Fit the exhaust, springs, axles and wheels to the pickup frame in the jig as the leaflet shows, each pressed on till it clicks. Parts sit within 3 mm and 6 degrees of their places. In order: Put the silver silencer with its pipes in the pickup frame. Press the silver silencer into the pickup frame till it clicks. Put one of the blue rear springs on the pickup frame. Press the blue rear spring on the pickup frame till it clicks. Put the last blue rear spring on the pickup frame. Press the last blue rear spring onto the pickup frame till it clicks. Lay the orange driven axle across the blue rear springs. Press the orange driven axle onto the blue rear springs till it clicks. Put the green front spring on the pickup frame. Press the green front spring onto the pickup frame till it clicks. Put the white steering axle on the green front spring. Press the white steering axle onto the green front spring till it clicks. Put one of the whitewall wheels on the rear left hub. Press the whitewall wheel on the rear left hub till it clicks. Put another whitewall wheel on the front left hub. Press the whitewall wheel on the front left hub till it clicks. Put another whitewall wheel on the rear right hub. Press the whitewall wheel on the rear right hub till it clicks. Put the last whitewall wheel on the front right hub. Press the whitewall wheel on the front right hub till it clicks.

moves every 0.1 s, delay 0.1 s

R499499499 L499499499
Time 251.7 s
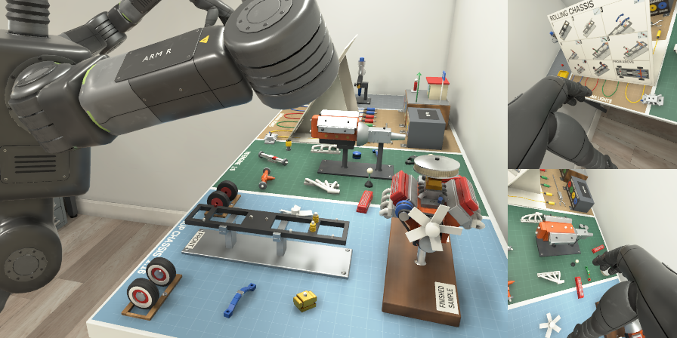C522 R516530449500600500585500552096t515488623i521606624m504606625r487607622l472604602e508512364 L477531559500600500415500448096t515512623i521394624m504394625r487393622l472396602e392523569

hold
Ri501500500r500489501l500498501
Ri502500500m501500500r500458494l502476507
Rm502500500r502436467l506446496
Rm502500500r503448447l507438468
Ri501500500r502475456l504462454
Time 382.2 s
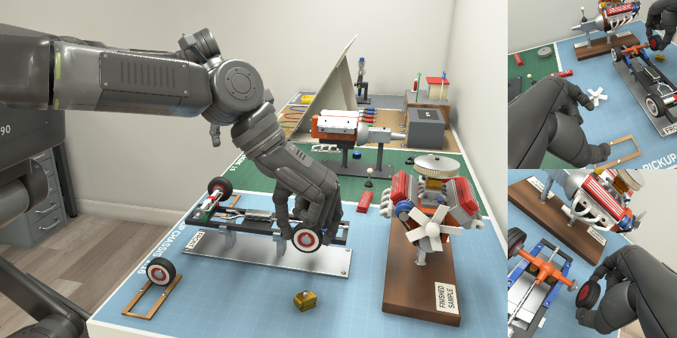C522 R518577383499600498596500473025t515519624i515573626m506545563r490543555l478542551e423514358 L489567454487588454404500527034t515487624i515419626m506456574r490460566l478461560e454546558

hold
R500498503500501500500
R500498507500502500500
R500498508500502499500
R500499506
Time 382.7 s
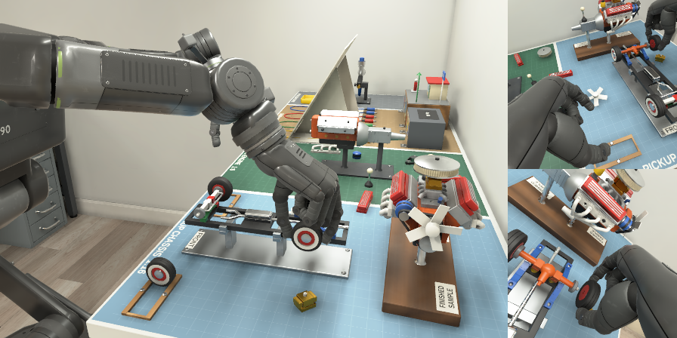C522 R519577384499600498596501471025t515519624i515573626m506545563r490543555l478542551e424514360 L489567454487588454404500527034t515487624i515419626m506456574r490460566l478461560e454546558

R501499504
R501499504
R500499504
R500498504
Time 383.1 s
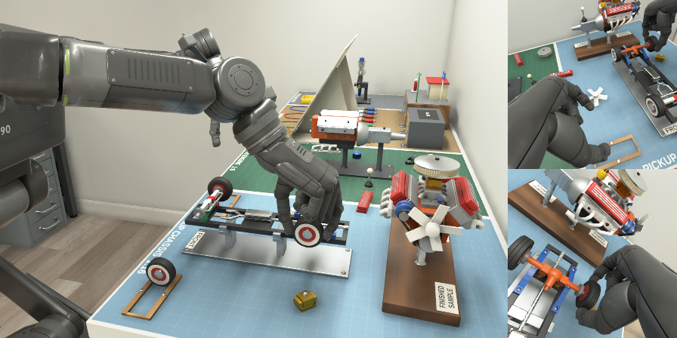C522 R519577386500600498596500470025t515519624i515572626m506545563r490543555l478542551e425514361 L489567454487588454404500527034t515487624i515419626m506456574r490460566l478461560e454546558

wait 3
Rt500506499i501494499
Rt500499500i500499500
Ri500501500
Rt500499500i500502500
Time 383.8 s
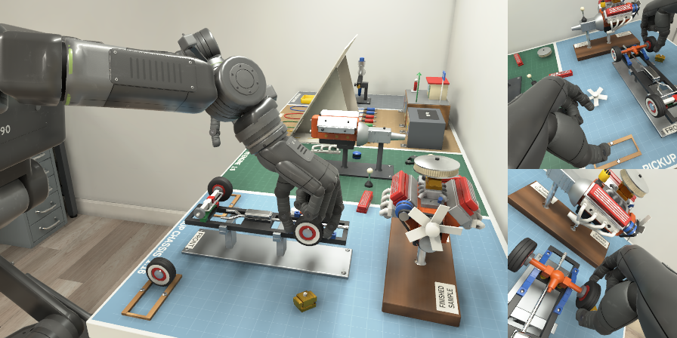C522 R520577387500600498596500471027t514518624i514574626m506545563r490543555l478542551e425514361 L489567454487588454404500527034t515487624i515419626m506456574r490460566l478461560e454546558

Rt500498500i500502500
Rt500498500i500503500
R499499500t500496500i500505500m500499504r500498504l500498503
Rt501498500m500498507
Rm500499508r500498507l501498506
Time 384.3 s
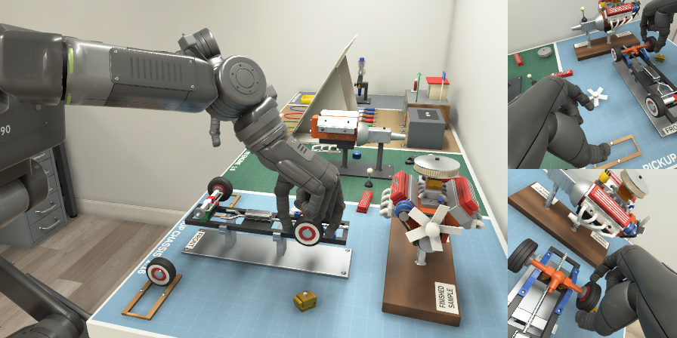C522 R520577387500600498596500471032t514515624i514578626m506544565r490542557l478541552e425514361 L489567454487588454404500527034t515487624i515419626m506456574r490460566l478461560e454546558

Rm500500507r500500504l500500504
R498499498t500498500i500501500m500500505r500500504l500500502
R497499495l500500502
R494499489505500499500t500499500r500500502
